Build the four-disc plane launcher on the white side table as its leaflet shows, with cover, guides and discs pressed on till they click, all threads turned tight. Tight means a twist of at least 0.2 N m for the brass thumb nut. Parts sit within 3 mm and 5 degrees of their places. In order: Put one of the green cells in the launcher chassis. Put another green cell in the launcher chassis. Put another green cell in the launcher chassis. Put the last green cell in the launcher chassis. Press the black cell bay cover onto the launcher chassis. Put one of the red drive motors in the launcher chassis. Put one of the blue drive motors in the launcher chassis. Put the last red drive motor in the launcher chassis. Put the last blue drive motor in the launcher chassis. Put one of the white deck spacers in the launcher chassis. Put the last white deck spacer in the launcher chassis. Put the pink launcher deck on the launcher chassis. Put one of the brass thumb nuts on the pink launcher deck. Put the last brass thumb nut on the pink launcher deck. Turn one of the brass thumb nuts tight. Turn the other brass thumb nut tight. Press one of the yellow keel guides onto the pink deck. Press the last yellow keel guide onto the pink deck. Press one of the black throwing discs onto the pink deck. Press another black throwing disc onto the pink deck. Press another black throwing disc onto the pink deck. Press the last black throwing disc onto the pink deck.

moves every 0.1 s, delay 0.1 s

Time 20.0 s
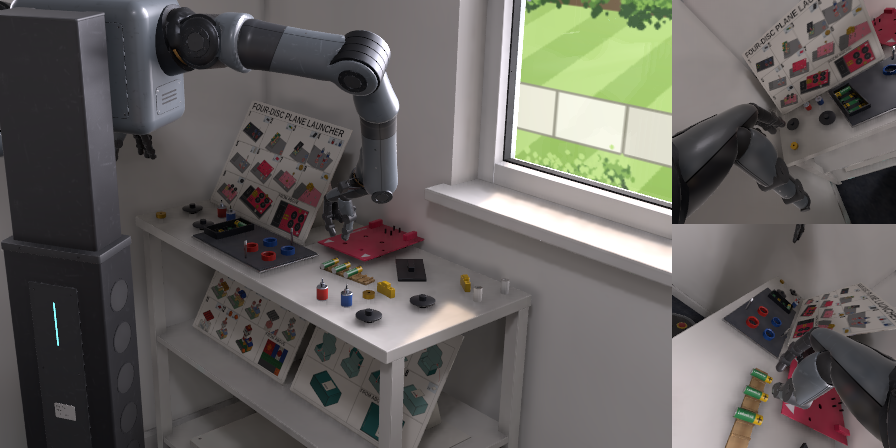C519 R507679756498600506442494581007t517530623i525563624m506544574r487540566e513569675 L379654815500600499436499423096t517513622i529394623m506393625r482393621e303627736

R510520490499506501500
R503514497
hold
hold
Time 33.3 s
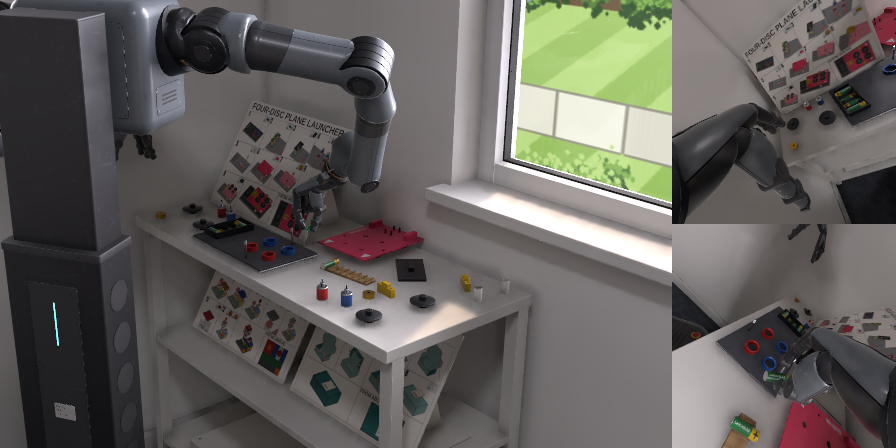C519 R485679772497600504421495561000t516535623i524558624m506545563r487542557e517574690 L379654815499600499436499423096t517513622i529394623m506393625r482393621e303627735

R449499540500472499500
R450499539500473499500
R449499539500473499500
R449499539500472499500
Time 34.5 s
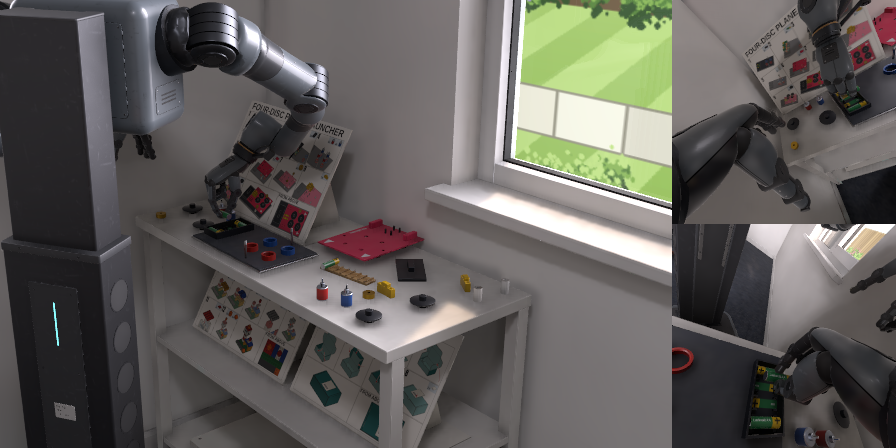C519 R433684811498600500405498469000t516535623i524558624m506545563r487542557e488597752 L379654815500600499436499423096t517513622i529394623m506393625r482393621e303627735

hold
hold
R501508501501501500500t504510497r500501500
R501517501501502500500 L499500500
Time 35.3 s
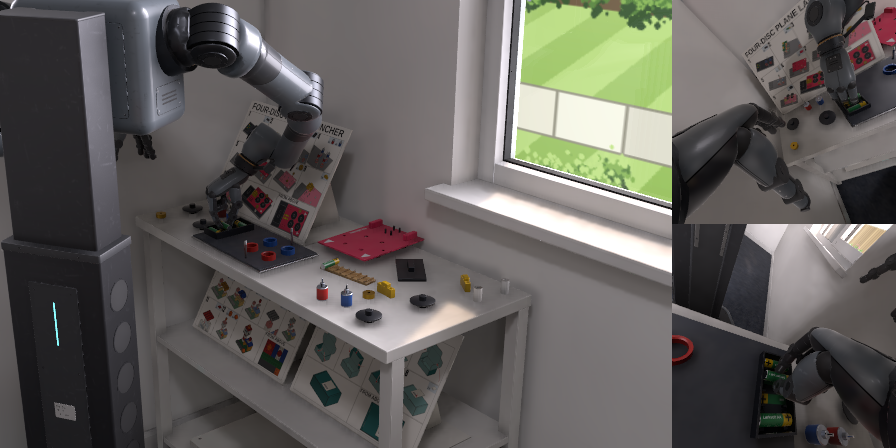C519 R433691811498600502404498471000t517535623i525558624m506545563r486543557e485601752 L379654815500600499436499423096t517513622i529394623m506393625r482393621e303627735

Rt501503499i500497499
Rt500499500i500501500
Rt500499500i500501500
Rt500498500i500502500
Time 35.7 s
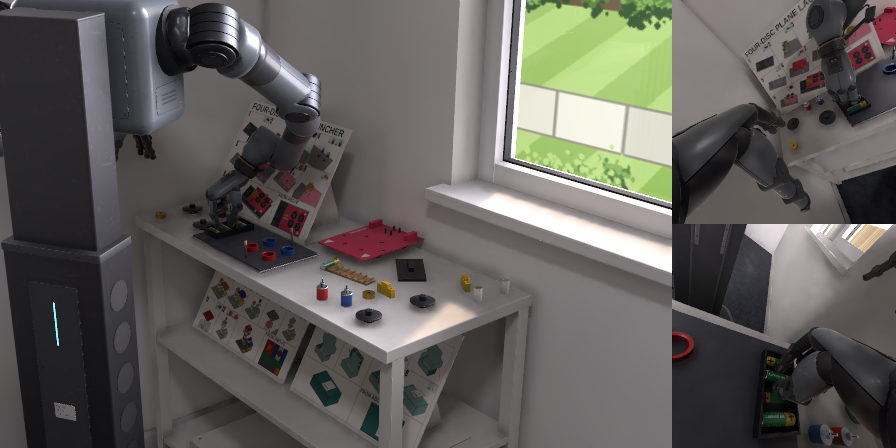C519 R433693811498600502404498471002t517533624i525559624m506545563r486543557e484602752 L379654815500600499436499423096t517513622i529394623m506393625r482393621e303627735

Ri500503500
hold
hold
Ri500503501
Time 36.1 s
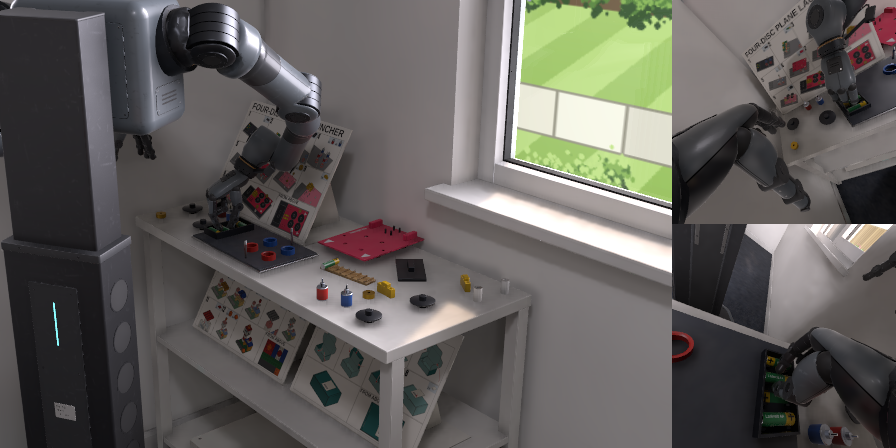C519 R433693811498600502404498471004t517532624i525560624m506545563r486543557e484602752 L379654815500600499436499423096t517513622i529394623m506393625r482393621e303627735

R500495499i500504501
R500489499
R500481500t500499500i500502500m500499502r500499502
R501477500i500499500m500499507r500499505
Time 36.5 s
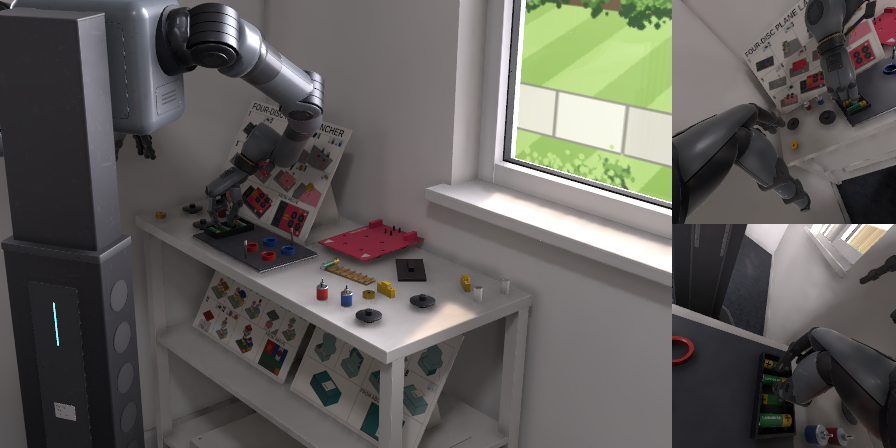C519 R433690811498600502404498471006t517532624i525563625m506545563r486543557e485601752 L379654815500600499436499423096t517513622i529394623m506393625r482393621e303627735

R500483500i500499500m500499508r500499505 L501500500
R500494500499501501500t500499500m500499507r500499505
Rm500500505r500499505
R500500500500500500500m500500504r500499504
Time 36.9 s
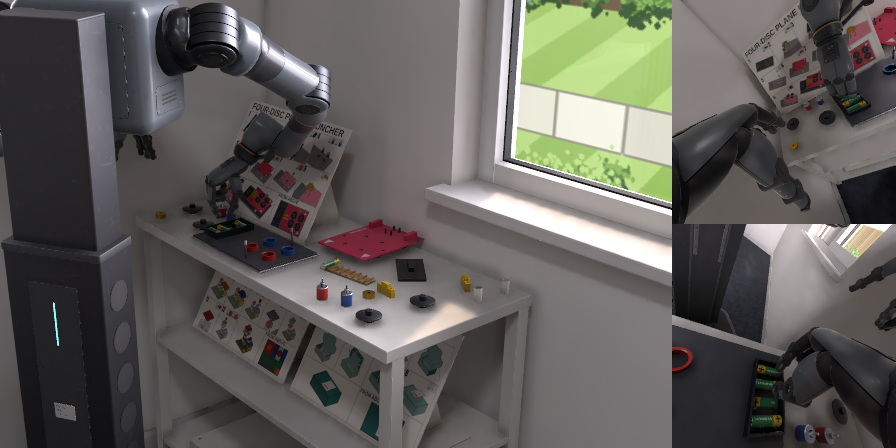C519 R433685811497600501404498471006t516531624i525562625m506543572r487541563e489597751 L379655815500600499436499423096t517513622i529394623m506393625r482393621e303627736

Rr500499503
hold
R501499500
R502492499500501500500
R504485497500503500500t500499500i500501500
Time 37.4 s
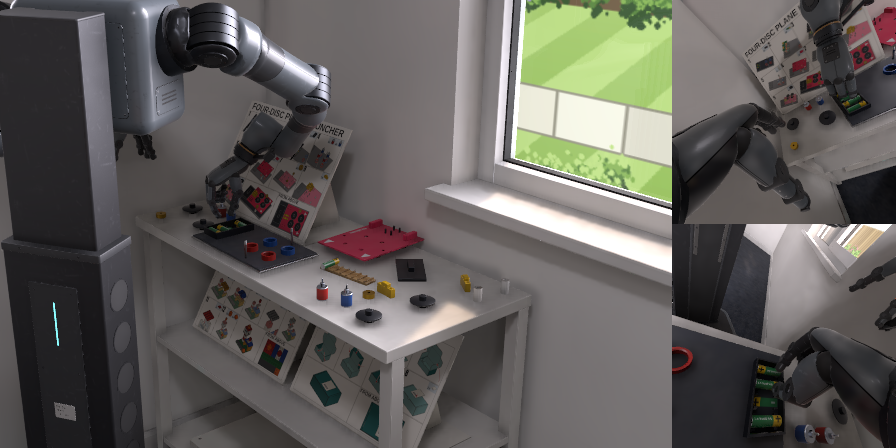C519 R433684811498600502404498471006t516530624i525562625m506544575r487540566e489597751 L379654815500600499436499423096t517513622i529394623m506393625r482393621e303627736

R514483489500509500500
R527486479500516501500 L500499499
R538492470500522501500
R544497466500525501500
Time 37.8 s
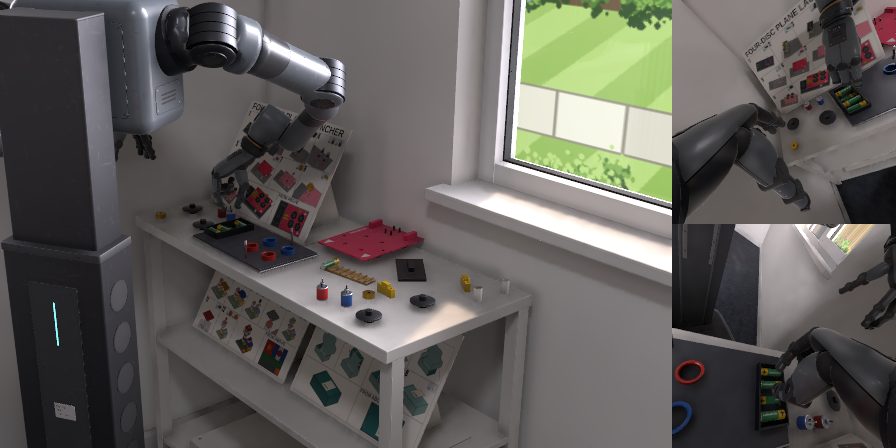C519 R440678807498600502401498484007t516529624i525563625m506544575r487540566e499593743 L379655816500600499436499423096t517513622i529394623m506393625r482393621e303627735

R547500464500527502500
R546501465500527502500
R545501465499527501500
R545500466499527501500 L499500500
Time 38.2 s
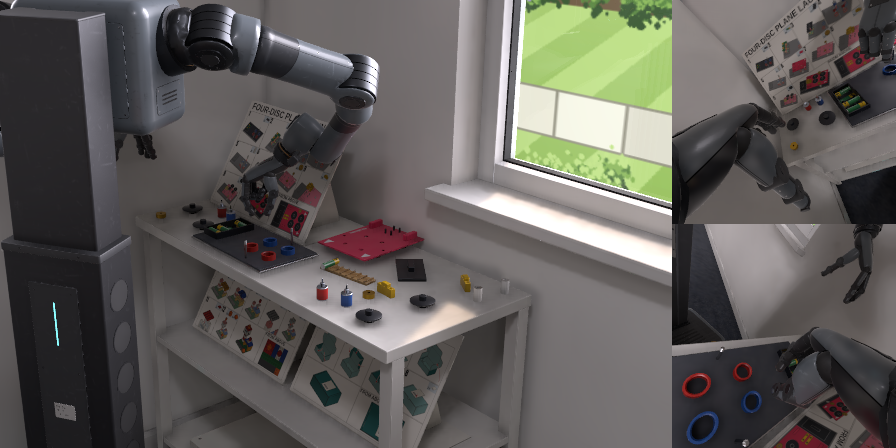C519 R457677794497600503402496518008t516529624i525563625m506544575r487540566e513586719 L380654815500600499436499423096t517513622i529394623m506393625r482393621e303627736

R546500466500527501500
R547501464500527501500
R546501464500527502500
R545502466500527501500
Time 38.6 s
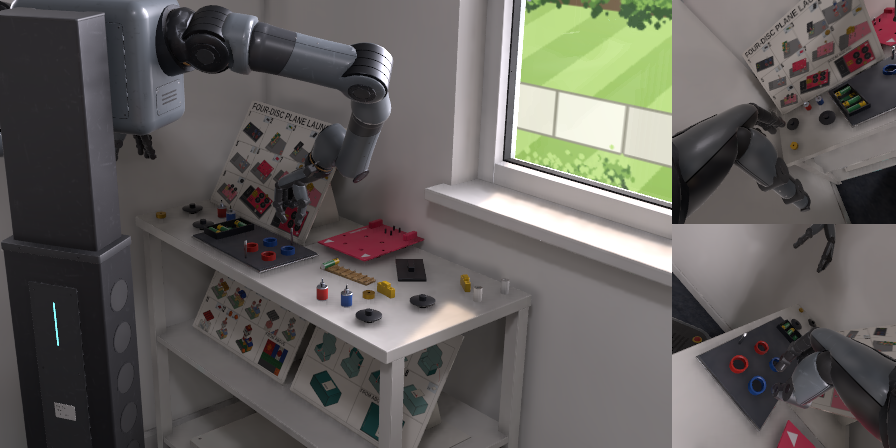C519 R479678778496600503420495560008t516529624i525563625m506544575r487540566e517577696 L379654815500600499436499423096t517513622i529394623m506393625r482393621e303627735

R543508468499525501500
R536514473499522501500
R523519483500514500500
R510520493501506500500
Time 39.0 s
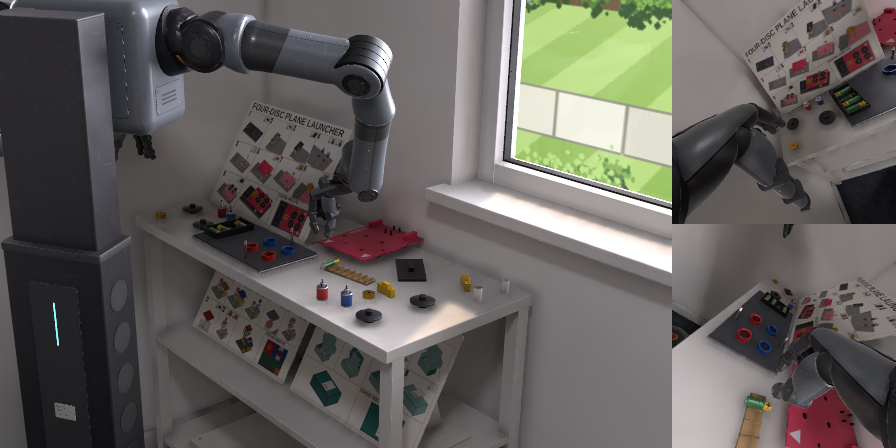C519 R497680764495600503448494585008t516529624i525563625m506544575r487540566e515573681 L379654815500600499436499423096t517513622i529394623m506393625r482393621e303627735

R503513499
R501505500
hold
L500500500
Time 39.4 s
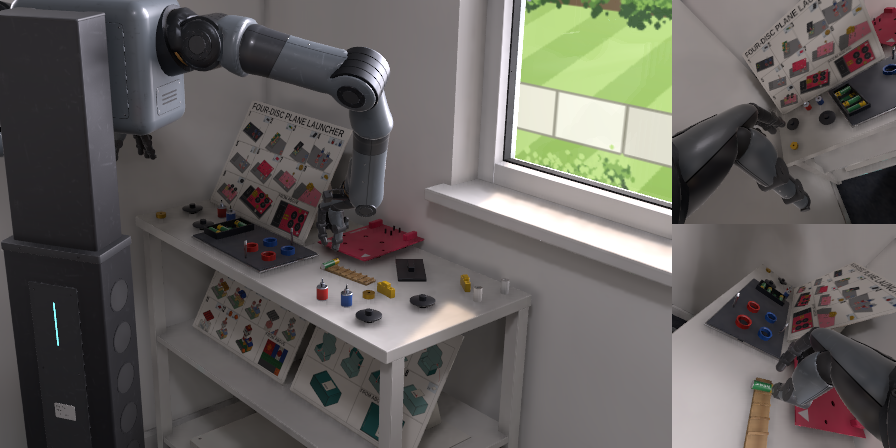C519 R500686762495600505452494588008t516529624i525563625m506544575r487540566e514577678 L379654815500600499436499423096t517513622i529394623m506393625r482393621e303627735

R499502499
R500511499
R501519499
R500521500
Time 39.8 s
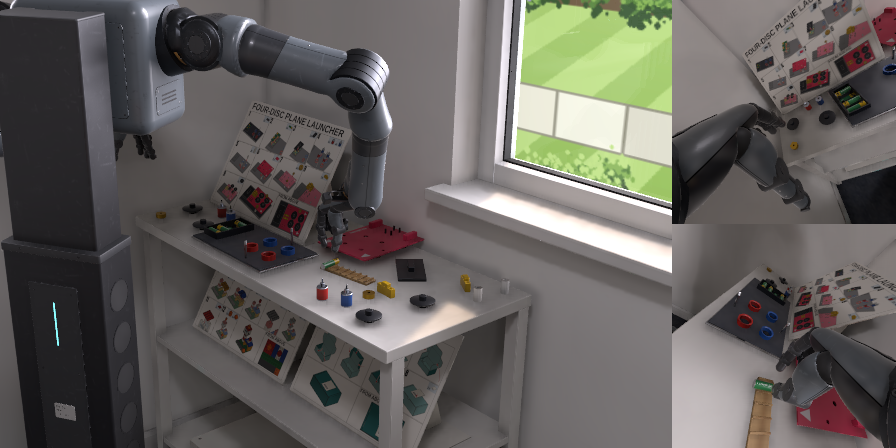C519 R500688762495600504452494588008t516529624i525563625m506544575r487540566e513579678 L379654815500600499436499423096t517513622i529394623m506393625r482393621e303627735

R500519500
R500514500
R500510499
R500505500
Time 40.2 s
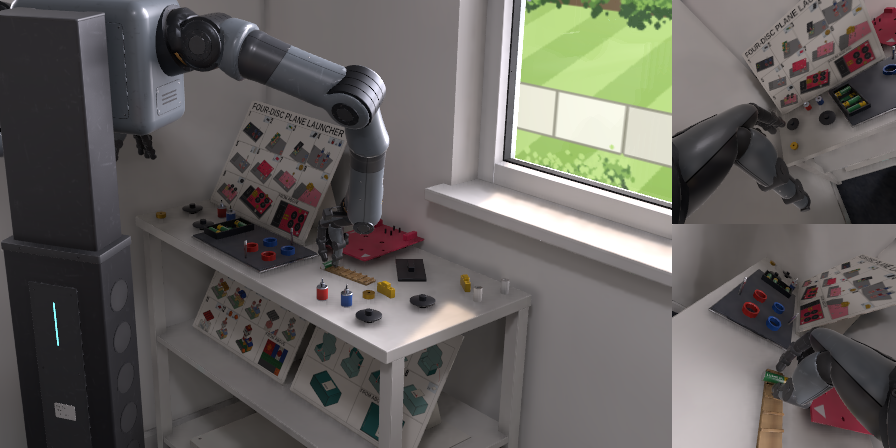C519 R500696762495600505452494588008t516529624i525563625m506544575r487540566e512586680 L379654815500600499436499423096t517513622i529394623m506393625r482393621e303627735

hold
Rt501505500i500495500
hold
R499503500500500500500
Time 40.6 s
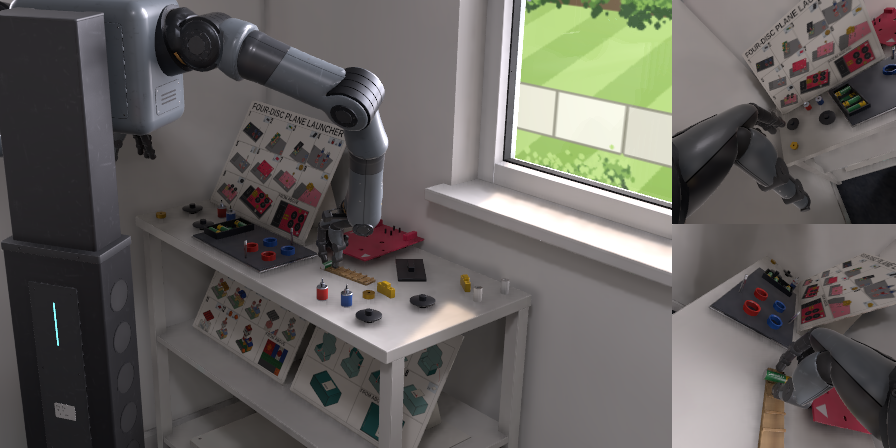C519 R500697762495600504452494588007t516530624i525563625m506544575r487540566e512587680 L379654815500600500436499423096t517513622i529394623m506393625r482393621e303627735

Rt500506500i499496500
Rt501504499i500497499
Rt501507498i499493498m500500498r500500498
R500503500t501511496i499490496m500500497r500500497
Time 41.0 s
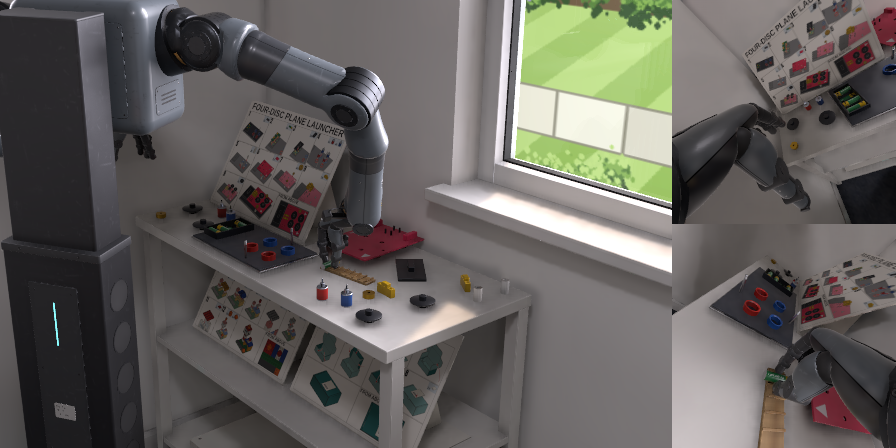C519 R500696762496600504452494588003t516532624i525559625m506544575r487540566e512586680 L379654815500600500436499423096t517513622i529394623m506393625r482393621e303627736

hold
Ri499490496m500500497r500500497 L500500500
Rm500500497r500500497
Rt502509498m500500497 L501500500
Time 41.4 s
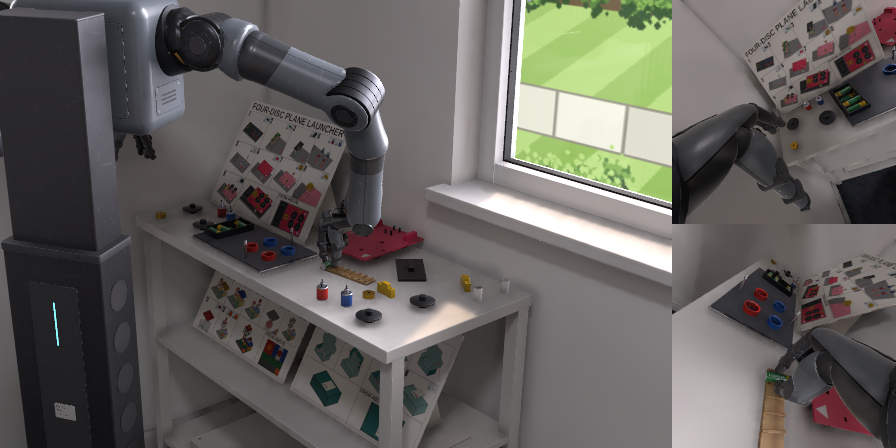C519 R500697762495600504452494588000t516534623i524557624m506544572r487540563e512587680 L379654815500600499436499423096t517513622i529394623m506393625r482393621e303627735

Rm500500497r500500497
hold
R501500499m500500497r500501497
R501495499
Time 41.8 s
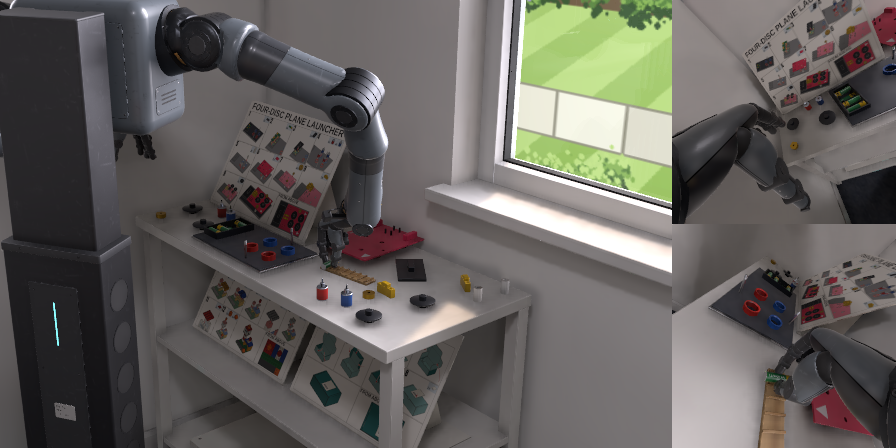C519 R500697762495600504452494588000t515534623i524557624m506544568r487540560e512587680 L379654815500600499436499423096t517513622i529394623m506393625r482393621e303627735

R500484500t503510497m500500497r500501498
R499472500
R493465505500505500500
R483464515499513500500m500501499r500501499
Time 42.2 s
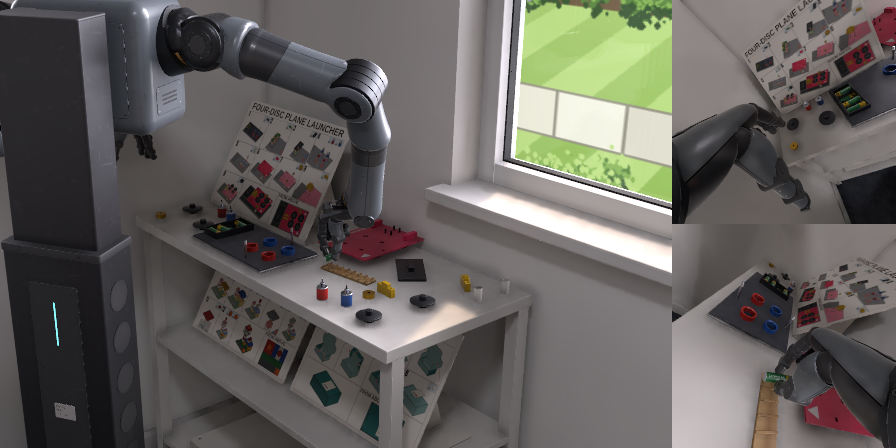C519 R500690762495600504452494588000t515534623i524557624m506544565r487541557e513581679 L380654815499600499436499423096t517513622i529394623m506393625r482393621e303627736

R474472523499521500500
R467485530499527500500 L499500501
R464495532499530500500
R463499533499531500500
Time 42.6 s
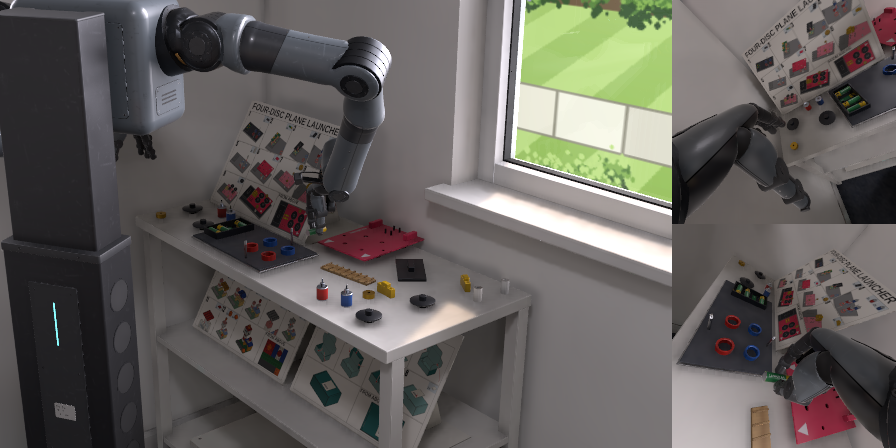C519 R490679770496600503479496598000t516534623i524557624m506545564r486542556e515573681 L379654815500600499436499423096t517513622i529394623m506393625r482393621e303627736

R463500532499531500500
R463500532499531500500e489550526
R462500532499531499500e482555532
R462500532499531499500e474558537
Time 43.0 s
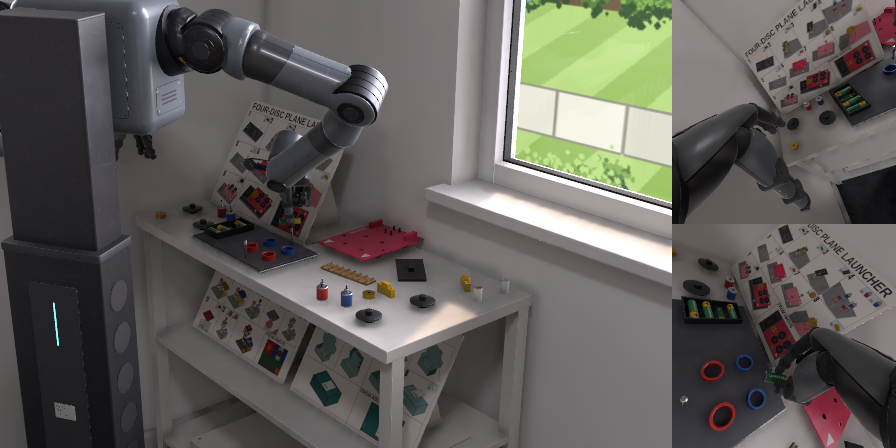C519 R475679784496600502525499597000t516534623i524557624m506545564r486542556e513590690 L379654815499600500436499423096t517513622i529394623m506393625r482393621e303627736

R462501533499531499500e465558541
R462501533499532499500e457554546
R462500533499531499500
R462500533499531499500
